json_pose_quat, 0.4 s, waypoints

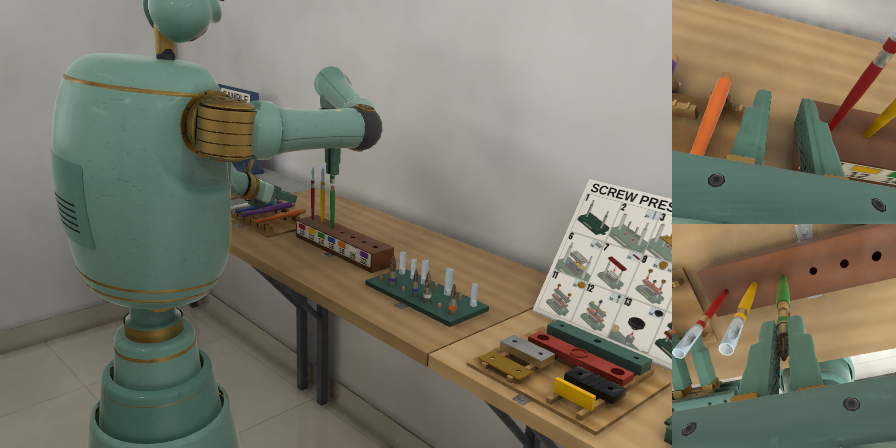R 507 20 207, 0 0 -100, 1 -100 0, 9. L 471 164 106, 93 1 -37, 1 -100 0, 22. Base. Camera -523 -1304 647, 58 74 -33, 79 -62 1
{"right": {"position": [0.507, 0.020, 0.207], "rotation": [0.001, 1.000, 0.004, 0.001], "gripper": 0.009}, "left": {"position": [0.471, 0.164, 0.106], "rotation": [0.003, -0.828, -0.002, -0.561], "gripper": 0.022}, "base": [0.000, 0.000, 0.000]}

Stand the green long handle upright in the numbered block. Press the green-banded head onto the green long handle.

{"right": {"position": [0.508, 0.020, 0.201], "rotation": [-0.001, 1.000, 0.008, 0.001], "gripper": 0.000}, "left": {"rotation": [0.003, -0.829, -0.002, -0.560]}, "base": [0.000, 0.001, -0.001]}
